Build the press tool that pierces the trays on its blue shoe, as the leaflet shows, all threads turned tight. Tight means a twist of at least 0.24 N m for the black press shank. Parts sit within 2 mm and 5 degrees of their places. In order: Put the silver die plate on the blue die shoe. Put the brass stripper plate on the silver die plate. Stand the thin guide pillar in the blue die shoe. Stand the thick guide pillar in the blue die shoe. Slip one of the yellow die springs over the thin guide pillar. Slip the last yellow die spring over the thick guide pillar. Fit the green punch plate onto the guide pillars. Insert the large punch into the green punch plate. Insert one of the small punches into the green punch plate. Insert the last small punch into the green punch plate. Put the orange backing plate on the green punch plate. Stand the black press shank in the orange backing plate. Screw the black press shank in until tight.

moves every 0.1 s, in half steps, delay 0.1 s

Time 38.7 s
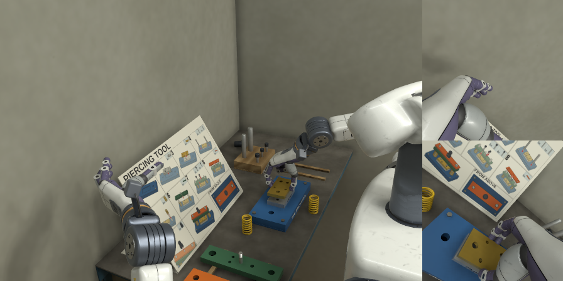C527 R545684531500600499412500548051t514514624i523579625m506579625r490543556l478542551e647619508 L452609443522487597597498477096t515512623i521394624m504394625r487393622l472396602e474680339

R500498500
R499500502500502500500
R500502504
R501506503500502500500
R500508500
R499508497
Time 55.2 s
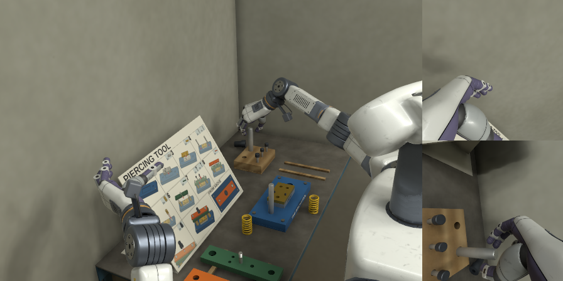C527 R529673611491588547402500481034t515522625i523571625m507572626r490540566l479539560e592637524 L452609443522487597597498477096t515512623i521394624m504394625r487393622l472396602e474680339

Ri500496500m500494500
Rt500505500i500493500m500494500
Rt500504500m500494500
Rt500504500i500494500m500494500
Rt500505500i500493500m500494500
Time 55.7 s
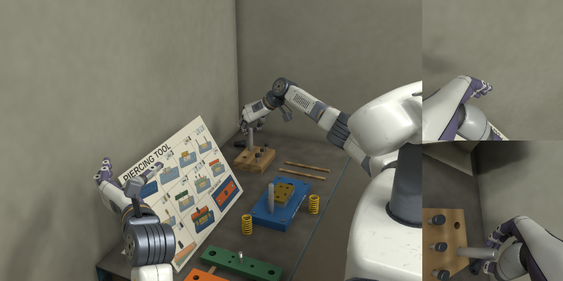C527 R529673611491588547402500481016t515530625i523562626m507561626r490540566l479539560e592637524 L452609443522487597597498477096t515512623i521394624m504394625r487393622l472396602e474680339

Rt500500499i500493499m500499499
Rt500503499i500498499m499497498
Rt501511497i499497498m499494497r500500499l500500499
Rt502518495i499495498m499492497r500500497l500500497
Rt502516495l501500497
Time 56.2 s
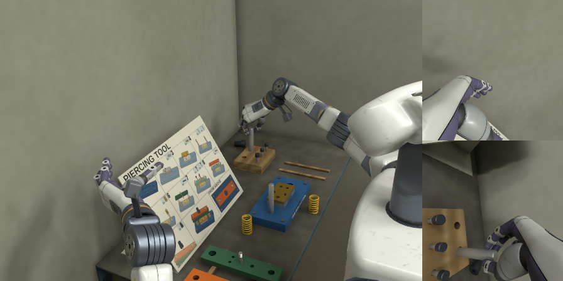C527 R529673611491588547402500481014t515531625i524559625m506559625r490540565l479539559e592637524 L452609443522487597597498477096t515512623i521394624m504394625r487393622l472396602e474680339

Rr500500497
Rt501514496i498493498r500500497l501501497
Rt500514496i498492497
Rm500491496r500500497l500500498
Rr500500497l500500498
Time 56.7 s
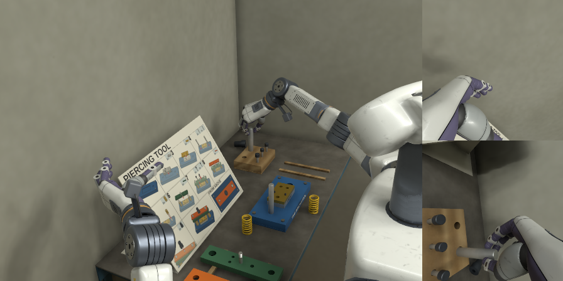C527 R529673611491588547402500481013t515532624i523559625m506560626r490540561l479540555e592637524 L452609443522487597597498477096t515512623i521394624m504394625r487393622l472396602e474680339

Rt501515495l500500498
R500492500t501516495r500501498l500501498
R500480500
R500456496t500517494r499501499l500501499
R504430489t501519494i499491497m500490496r499501499l500501499
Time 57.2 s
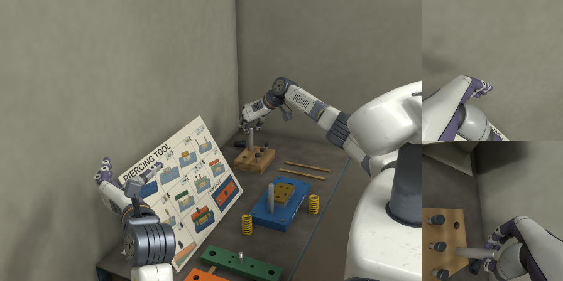C527 R529671611491588547402500481013t515532624i524559625m506559626r491541558l479540552e592636524 L452610443522487597597498477096t515512623i521394624m504394625r487393622l472396602e474680339

R513424473500498500500
R524444447500496500500r500501499l500501499
R535466428500496500500r500501499
R541476413498494499500
R542476402497494501500
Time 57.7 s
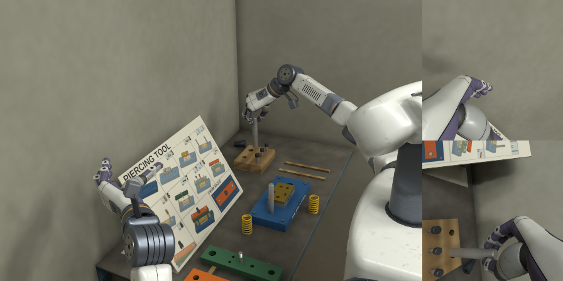C527 R534657600490588547402501479012t516532624i524559625m507560626r490542556l478542551e612635523 L452609443522487597597498477096t515512623i521394624m504394625r487393622l472396602e474680339

R542482398497492501500
R543490396497492501500
R544500399496494500500
R545508401496494500500
R545514401496494500500e585450448
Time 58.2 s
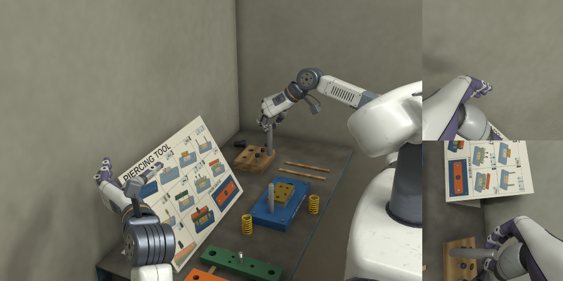C527 R545655574488588545404501474012t516532624i524559625m507560626r490542556l478542551e640625513 L452609443522487597597498477096t515512623i521394624m504394625r487393622l472396602e474680339

R544520403497492501500e578456445
R541524408497494501500e565464447
R537528420497494501500
R523526444
R512522470498498499500
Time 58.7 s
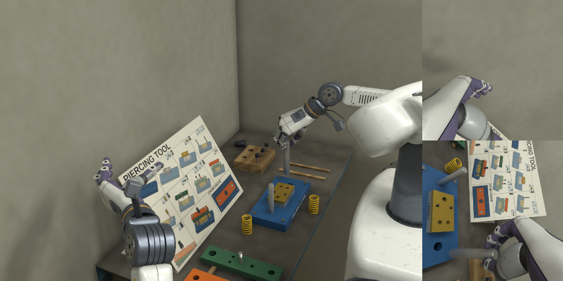C527 R555662550486589543405500468012t516532624i525559625m507560626r490542556l478542551e655616500 L452609443522487597597498477096t515512623i521394624m504394625r487393622l472396602e474680339

R503514490
R501504498
hold
hold
hold
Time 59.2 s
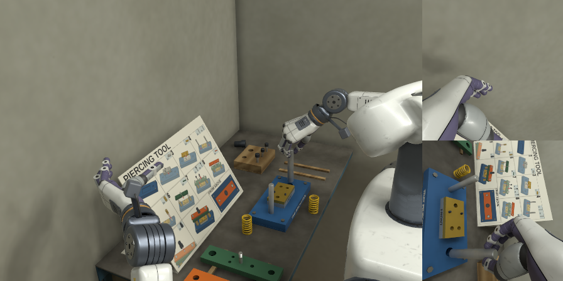C527 R556664549486589542405501468012t516532624i525559625m507560626r490542556l478542551e656616500 L452609443522487597597498477096t515512623i521394624m504394625r487393622l472396602e474680339

R498498499
R496500500
R494502499
R496506498
R501508498
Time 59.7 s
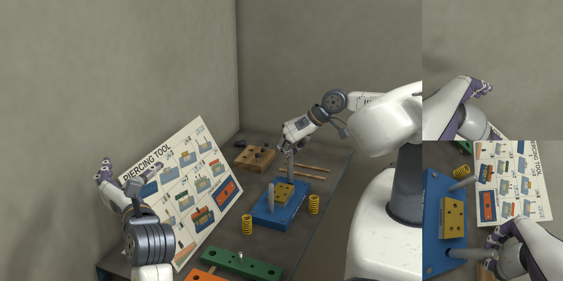C527 R555665549486589542405500468012t516532624i524559625m507560626r490542556l478542551e655616500 L452609443522487597597498477096t515512623i521394624m504394625r487393622l472396602e474680339

R503510499
R501510498m499489495r500501500
R498510499
R498510499
R500510500
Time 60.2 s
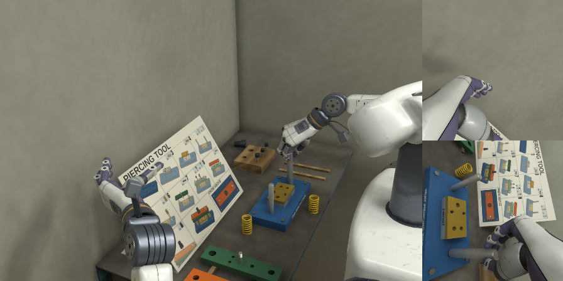C527 R555668549486589542405500468012t516532624i524559625m507560626r490543556l478542551e655616501 L452609443522487597597498477096t515512623i521394624m504394625r487393622l472396602e474680339

R503510499
R501508498
R501508498
R500508500
R500510500
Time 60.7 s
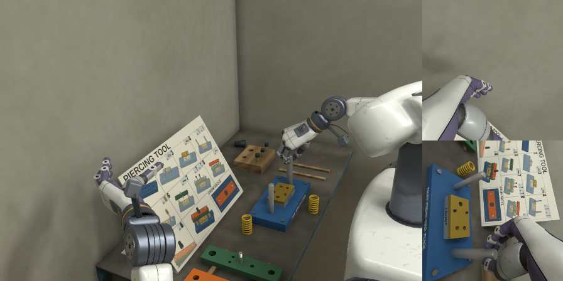C527 R555671549486589542405500468012t516532624i524559625m507560626r490543556l478542551e655616501 L452609443522487597597498477096t515512623i521394624m504394625r487393622l472396602e474680339

R500510500
R501510498
R501510498
hold
hold
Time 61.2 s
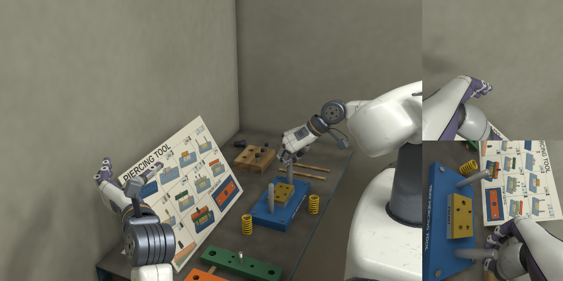C527 R555673549486589543405500468012t515532624i524559625m507560626r490543556l478542551e655616501 L452609443522487597597498477096t515512623i521394624m504394625r487393622l472396602e474680339

R500498500
hold
hold
hold
hold
hold
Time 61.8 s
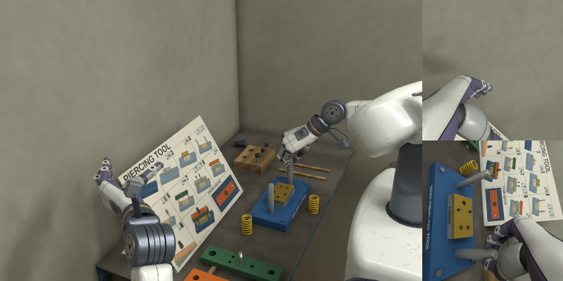C527 R555673549486589542405501468012t515532624i524559625m507560626r490543556l478542551e655616501 L452609443522487597597498477096t515512623i521394624m504394625r487393622l472396602e474680339

Rt501510497i499496498m499494497
R500498500t501500500i500499500m500499500
Rt500498500i500502500m500502500
R500494500t500496500i500504500m500504500
R500488500t499493500i500509500m500510499r500499502l500499501
R500482500i499508500m500508499r500498504l501497503
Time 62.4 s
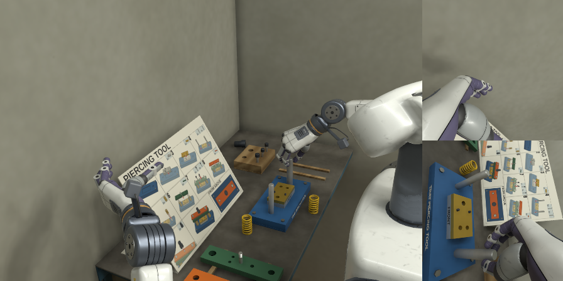C527 R555671549486589543405500468025t515526625i525565625m507567626r490542557l478541551e655616501 L452609443522487597597498477096t515512623i521394624m504394625r487393622l472396602e474680339

R500480500m500504499r500499503l500499504
R500480500t500501500r500499506l500499503
R500486500m499499500l500501504
Rr500499505l501499504
Rr500500502l501499504
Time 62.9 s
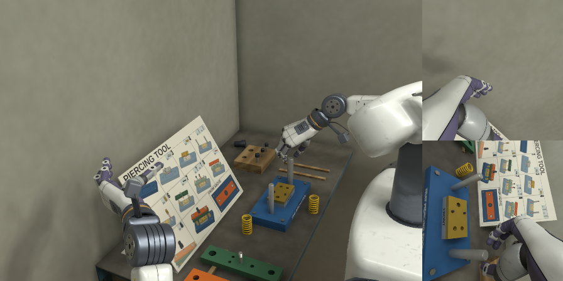C527 R555668549486589543405500468028t515525625i524569625m506568625r490540564l478540557e655616500 L452609443522487597597498477096t515512623i521394624m504394625r487393622l472396602e474680339

Rr500500502
hold
Rt500499500i500502501
Rt500491501i500511502m500506501r500500503l500500501
Rt500478501i499524502m500519502r499501524l501498514
Rt500469499i498528499m499526502r496526550l499510538
Rt500471498i497525497m498528500r496552551l494540547
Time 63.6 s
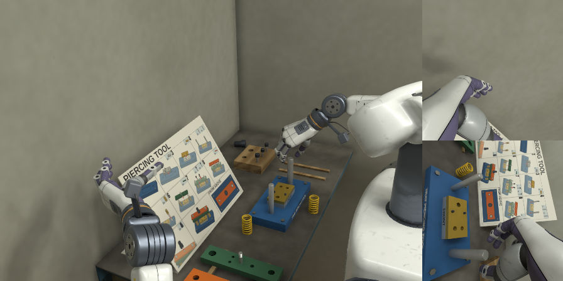C527 R555668549486589543405500468057t515511626i523587628m506580627r490539581l480536568e655616500 L452609443522487597597498477096t515512623i521394624m504394625r487393622l472396602e474680339

Ri498514497m498520498r498563529l490562529
Ri499507498m499512498l492554505
Rr501517498l498529493
Rr501507498l501511495
hold
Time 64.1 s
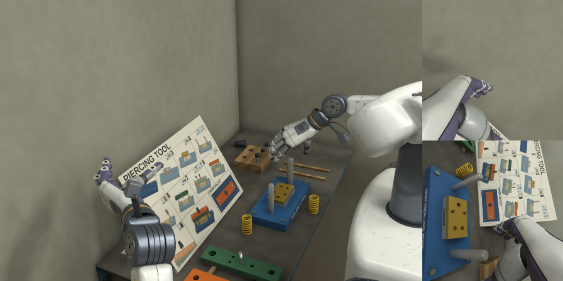C527 R555668549486589542405501468096t515488623i521604625m504606626r487604622l471603603e655616500 L452609443522487597597498477096t515512623i521394624m504394625r487393622l472396602e474680339

Rl501502499
Rt500502501i500499500m500499500r500498500l501498501
R500490500t500517502i500489501m500488500r500487500l501490505
R498476499i500490500l500492504
R490454485500496500500t500513500i500492499m500489500r500488500l500492504
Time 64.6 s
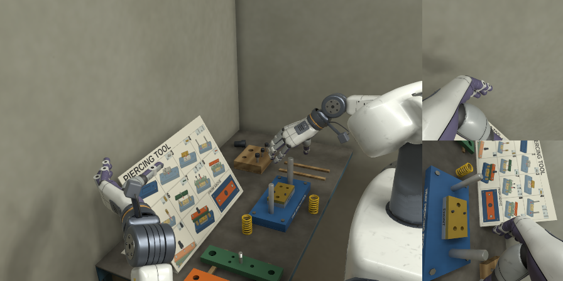C527 R555666549486589542405501468079t515501625i521593626m504597626r488596621l472596607e655616500 L452609443522487597597498477096t515512623i521394624m504394625r487393622l472396602e474680339

R475434466500488500500t500508499i500493499m500489500r500487500l500489503
R455436444498480499500t500510500i500489500m500488500r500487500l500488502
R443454425496476498500t500507500i500488500m500488500r500488500l500489501
R432478415496472498500t500505500i500491500m500494500r500495500l500496500
R431492410498472499500t500503500m500495500r500496500l500497500
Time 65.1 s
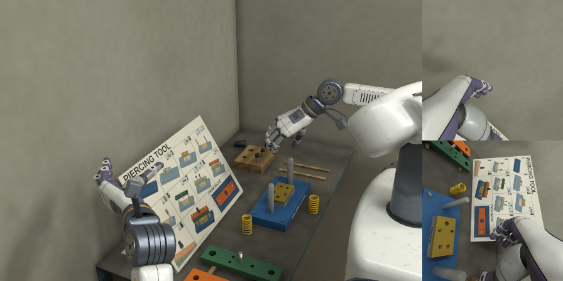C527 R544653534480590538412501452052t515513624i521579626m504581626r488579621l472581610e650619506 L452609443522487597597498477096t515512623i521394624m504394625r487393622l472396602e474680339

R431498410498470499500t500503500m500496500
R430500407496470498500t500499500m500499500
R431508410496470500500t500505499i500496499m500498499
R432518413496472498500t500501500i500499500
R437540420498474499500t500506500i500497500m500497500
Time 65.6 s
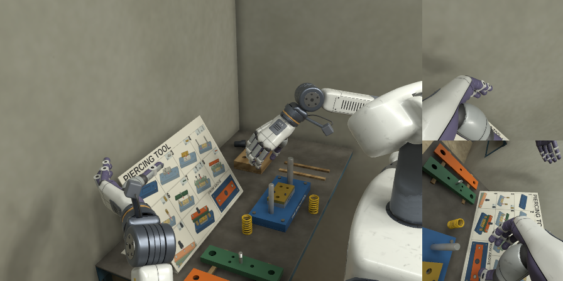C527 R528654512473591531426501433045t515516624i521575625m504578625r488577621l472579610e633629517 L452609443522487597597498478096t515512623i521394624m504394625r487393622l472396602e474680339

R447566430498478499500t500500501i500502500m500500501
R463588450498484499500
R480598471497490501500t500498500m500501500
R491586488499494502500
R497562496
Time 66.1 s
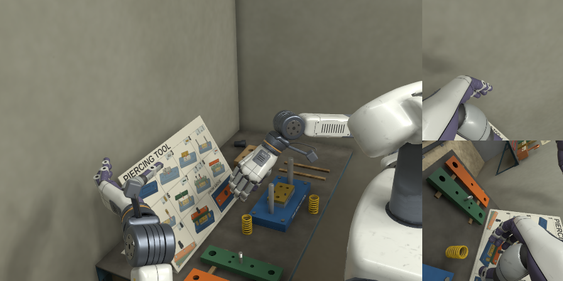C527 R517675499469592525437500423045t515517625i521577625m504577626r488577621l472579610e625637520 L452609443522487597597498477096t515512623i521394624m504394625r487393622l472396602e474680339

R500534500
hold
hold
hold
R500510500
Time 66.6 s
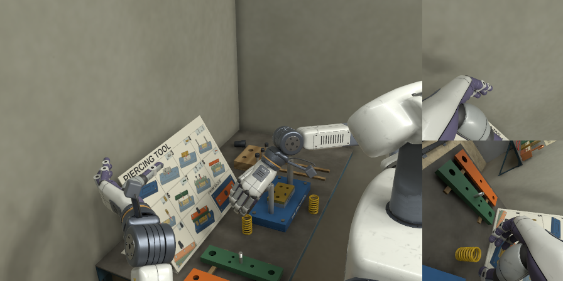C527 R517679499469592525437500422045t515517625i521577625m504577625r488577621l472579610e625638519 L452609443522487597597498477096t515512623i521394624m504394625r487393622l472396602e474680339

R500524500
R500540500
R500548500500502500500
R500544500
R500530500
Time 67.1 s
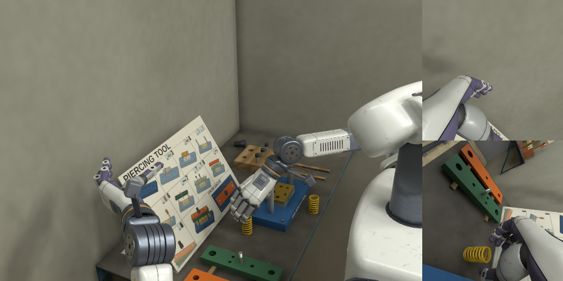C527 R517689499469592526436500423045t515517625i521577625m504577625r488577621l472579610e625639519 L452609443522487597597498477096t515512623i521394624m504394625r487393622l472396602e474680339

R500514500
hold
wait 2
Rt500505500i500496500m500495500r500495500l500497500
hold
Rt500505500i500496500m500495500r500495500l500497500
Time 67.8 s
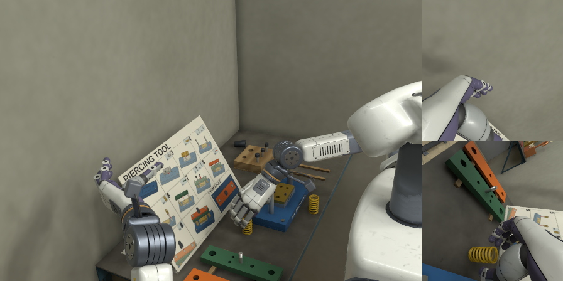C527 R517690499469592526436500423039t515520625i521574625m504573625r488574621l472577610e625640519 L452609443522487597597498477096t515512623i521394624m504394625r487393622l472396602e474680339

Rt500505500i500496501m500495500r500495500l500496500
Rt500504500i501496501m500495500r500495500
Rt500505500i501495500m500495500r500496500l500496500
Rt500505500i500493500m500495500r500496500l500496500
Rt500505500i500493500m500494500r500496500l500496500
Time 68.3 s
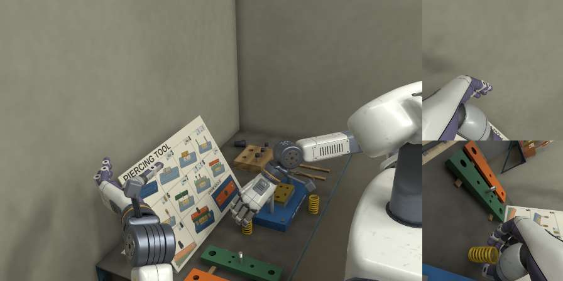C527 R517690499469592526436500423027t515526625i521567626m504567626r488567621l472571610e625640519 L452609443522487597597498477096t515512623i521394624m504394625r487393622l472396602e474680339

Rt500500499i500494500m500500499r500496500l500495500
Rt500505499i500498499m500499499r500494500l500492500
Rt501511497i500497498m500498498
Ri499498499
Rt500508498m500497499
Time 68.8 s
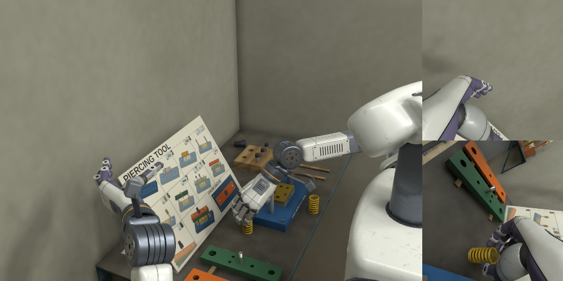C527 R517690499469592526436500423024t516527624i521566626m504567625r488560621l472562610e625640519 L452609443522487597597498477096t515512623i521394624m504394625r487393622l472396602e474680339

Rt500506499
hold
Ri500495499
hold
R500498500
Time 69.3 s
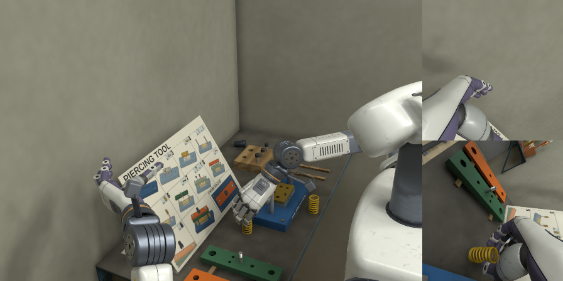C527 R517690499469592526436500423025t515526624i521566626m504567625r488560621l472562610e625640519 L452609443522487597597498477096t515512623i521394624m504394625r487393622l472396602e474680339

R502486501
R504468502
R509440505
R515414510500504500500
R524398518500506500500t500508499
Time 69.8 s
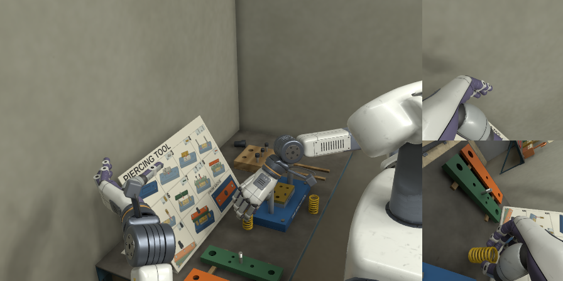C527 R518679500469592526436500423025t515526624i521566626m504566625r488560621l472562610e627636519 L452609443522487597597498477096t515512623i521394624m504394625r487393622l472396602e474680339

R530394521500506500500t500509498
R535398524500506500500
R542404527500508500500i500495498
R555426537498512499500
R562456541498514499500e564458466
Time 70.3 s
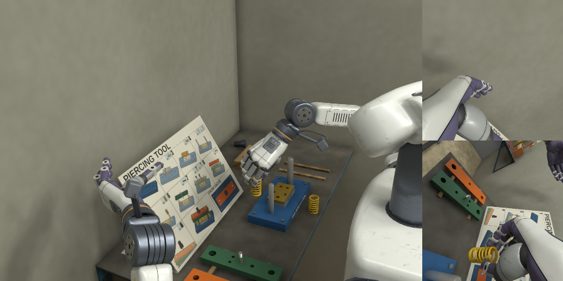C527 R527656506471591528431500427024t515527625i521566626m504567625r488560621l472562610e637627515 L452609443522487597597498477096t515512623i521394624m504394625r487393622l472396602e474680339

R550490534500512500500e551470469
R530512521e533482477
R511516508501502498500
hold
hold
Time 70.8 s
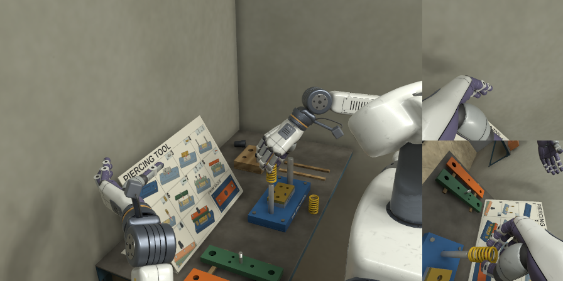C527 R536655512473592530426500432024t515527624i521566625m504567625r488560621l472562610e645622510 L452609443522487597597498477096t515512623i521394624m504394625r487393622l472396602e474680339

hold
R500506500501500503500
R498512499503500504500
R501518498
R501520498
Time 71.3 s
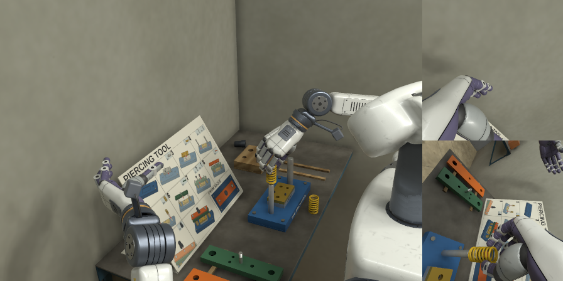C527 R536657512472591531426500432024t515527624i521566625m504567625r488560621l472562610e646622509 L452609443522487597597498477096t515512623i521394624m504394625r487393622l472396602e474680339

R501524498
R500526500
R500538500
R500552500
R500566500
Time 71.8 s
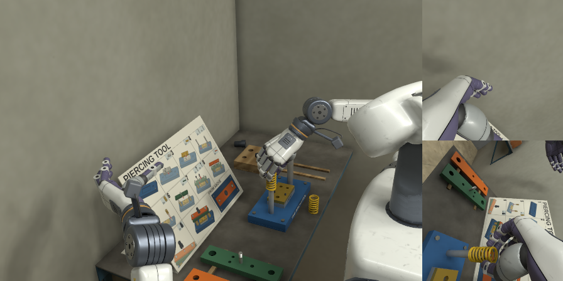C527 R536666512472591531426500432024t515527624i521566625m504567625r488560621l472562610e646621509 L452609443522487597597498477096t515512623i521394624m504394625r487393622l472396602e474680339

R500570500
R500566500
R501558498
R500542500
R500526500
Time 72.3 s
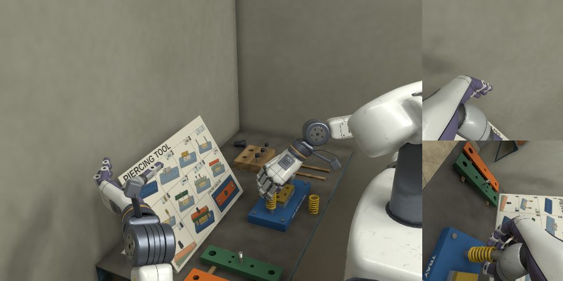C527 R536681511472591531426500432024t515527624i521566625m504567625r488560621l472562610e645621509 L452609443522487597597498477096t515512623i521394624m504394625r487393622l472396602e474680339

R500512500
hold
hold
hold
Rt499504499i500498500m500498500
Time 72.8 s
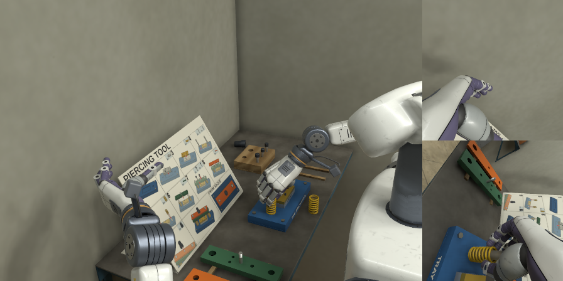C527 R536683512472591531426500432024t515527624i521566625m504567625r488560621l472562610e645621510 L452609443522487597597498477096t515512623i521394624m504394625r487393622l472396602e474680339

R500498500t500499500i500499500m500499500
R500496500t500498500i500502500m500502500r500502500l500502500
Rt500496500i500504500m500504500r500505500l500505500
R500496500t500490500i500511500m500509500r500511500l500514500
R500494500t500491500m500509500r500515500l500512500
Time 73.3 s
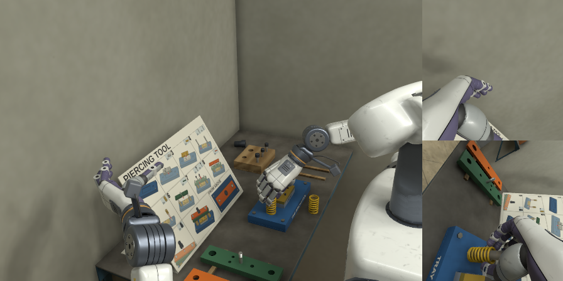C527 R536682512472591531426500432039t515519625i521573626m504573626r488568621l472572610e645621510 L452609443522487597597498477096t515512623i521394624m504394625r487393622l472396602e474680339

R500484500t500495500i500506500m500506500r500511500l501511499
R500470500r500507500
R500446500
R504426502l500501500
R516420504498502499500
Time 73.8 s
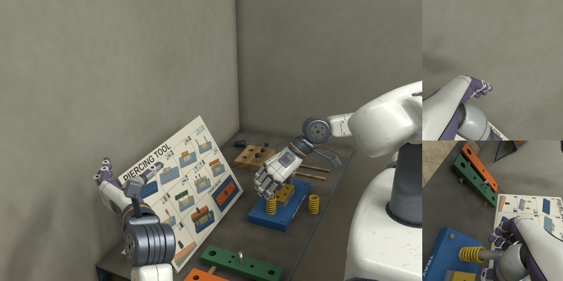C527 R536672512472591531426500432045t515517625i521577626m504577626r488577621l473579609e646620508 L452609443522487597597498477096t515512623i521394624m504394625r487393622l472396602e474680339

R535428508498506499500
R565462515498512499500
R588500518498516499500e569458428
R596532520498518499500e571464420
R591550520496516498500e557476429
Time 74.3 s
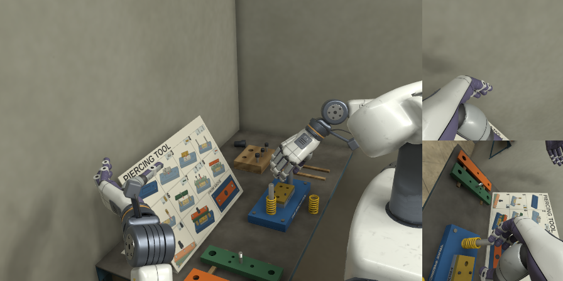C527 R556667516476592532419500442045t515517625i521577626m504577626r488577621l473579609e660612495 L452609443522487597597498477096t515512623i521394624m504394625r487393622l472396602e474680339

R581560519497514496500e543486442
R570560518499514497500
R551548512499510497500
R533532507498506499500
R514516503
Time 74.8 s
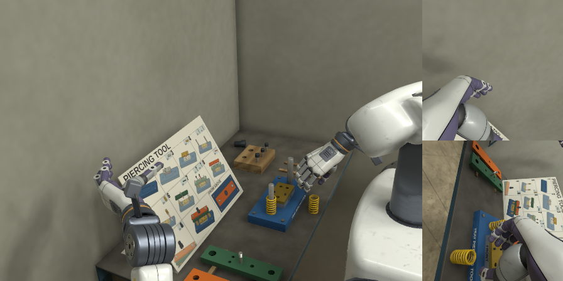C527 R569678519480592533414500449045t515517625i521577626m504577626r488577621l473579609e668610484 L452609443522487597597498477096t515512623i521394624m504394625r487393622l472396602e474680339

hold
R500500500
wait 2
R500510500
R500524500
R500540500
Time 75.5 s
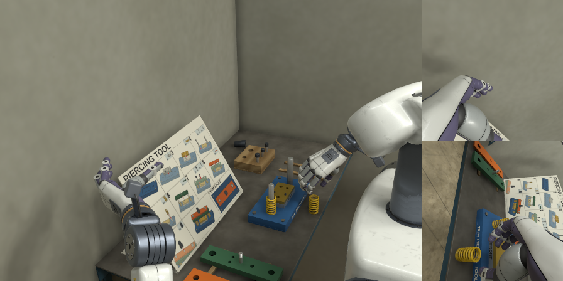C527 R570681519480592533414500449045t515517625i521577626m504577626r488577621l473579609e668611484 L452609443522487597597498477096t515512623i521394624m504394625r487393622l472396602e474680339

R500550500
R500544500
R500530500
R501516498
hold
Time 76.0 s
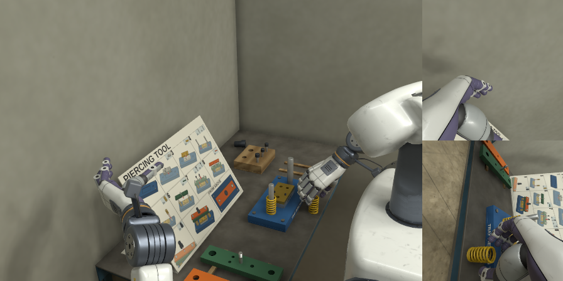C527 R570690519481592533414500449045t515517625i521577626m504577626r488577621l473579609e666612487 L452609443522487597597498477096t515512623i521394624m504394625r487393622l472396602e474680339

hold
hold
Rt500506500i500495500m500494500r500495500l500494500
hold
Ri500494500m500494500r500495500l500495500
Rt500505500i500494500m500494500r500495500l500495500
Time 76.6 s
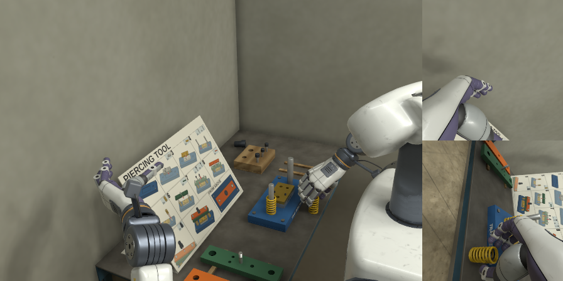C527 R570691519481592533414500449036t515521625i521572626m504572626r488573621l473574609e666612487 L452609443522487597597498477096t515512623i521394624m504394625r487393622l472396602e474680339

Rt500505500i500494500m500494500r500495500l500495500
Rt500505500i500494500m500494500r500495500l500495500
Rt500505500i500494500m500494500r500495500l500495500
Rt500500499i500494500m500499499r500495500l500495500
Rt500505499i499498499m500498499r500493500l500494500
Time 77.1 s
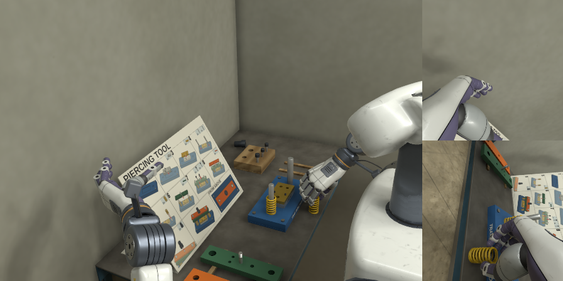C527 R570690519481592533414500449025t515525625i522565626m504566627r488565621l472567609e666612487 L452609443522487597597498477096t515512623i521394624m504394625r487393622l472396602e474680339

Rt501510497i499497498m500497498l500495500
Rt501511498
Rt500508498i500497499
hold
hold
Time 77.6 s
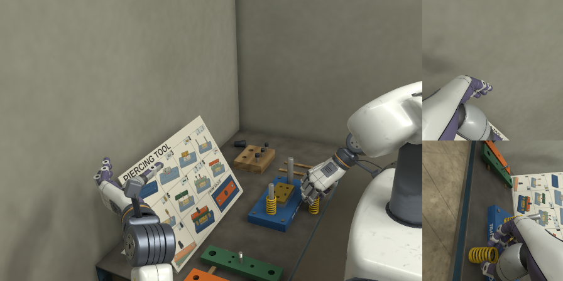C527 R570691519481592533414500449024t515526624i521565625m503566626r488559621l472561609e666612487 L452609443522487597597498477096t515512623i521394624m504394625r487393622l472396602e474680339

R499484502
R497464505
R492438519500504500500
R485418533500508500500
R477408547500510500500i500496499
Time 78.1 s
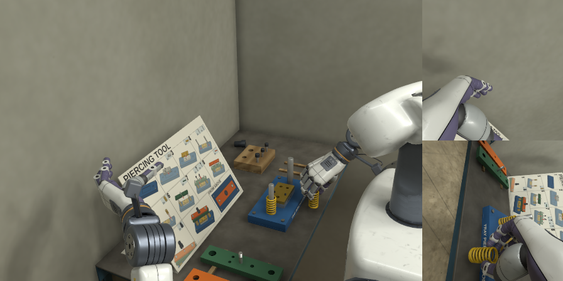C527 R569679522481592533413500451024t515526624i521565625m503566626r488559621l472561609e667611486 L452609443522487597597498477096t515512623i521394624m504394625r487393622l472396602e474680339

R472404555500512500500t499508499i500495499
R470410563500512500500t499509498m501496499
R466416570502514501500t500509498
R462432577500516500500
R461450579500516500500
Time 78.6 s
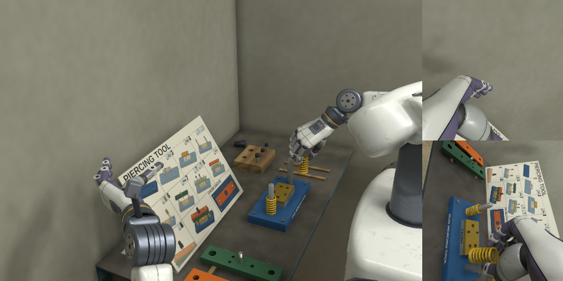C527 R561657539485592535408500462024t515527624i522565625m504566626r488559621l472561609e660612495 L452609443522487597597498478096t515512623i521394624m504394625r487393622l472396602e474680339

R471478562500512500500
R481498540502508501500
R493504517
R498500504502502501500
R500500500
